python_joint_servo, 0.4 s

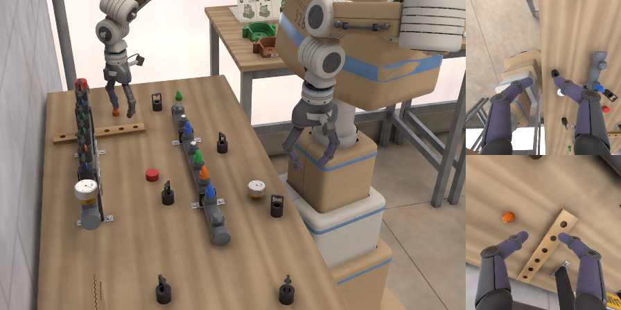R joints 95 21 -127 55 -62 24 23, 500 -330 58, 0 0 -100, -26 97 1, 50, tips 0 -34 146, 0 33 146. L joints 121 43 -114 136 -73 13 -13, 289 271 179, 1 0 -100, 97 -24 1, 35, tips 0 26 146, 0 -26 147. Torso joints 564. Base. Camera 887 1036 840, -40 -73 -56, -88 47 1
right.servo_j([1.665, 0.374, -2.223, 0.951, -1.084, 0.417, 0.397])
right.gripper.move(0.050)
right.move_thumb(0.000, -0.034, 0.146)
right.move_index(0.000, 0.033, 0.146)
left.servo_j([2.117, 0.749, -1.990, 2.375, -1.269, 0.230, -0.230])
left.gripper.move(0.035)
left.move_thumb(0.000, 0.026, 0.146)
left.move_index(0.000, -0.026, 0.147)
torso.move(0.564)
base.move(0.000, 0.000, 0.000)

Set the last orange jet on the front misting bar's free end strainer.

right.servo_j([1.630, 0.420, -2.211, 0.848, -1.108, 0.436, -0.311])
left.servo_j([2.112, 0.744, -2.006, 2.373, -1.257, 0.214, -0.231])
left.move_thumb(0.000, 0.027, 0.146)
left.move_index(0.000, -0.026, 0.146)
torso.move(0.569)
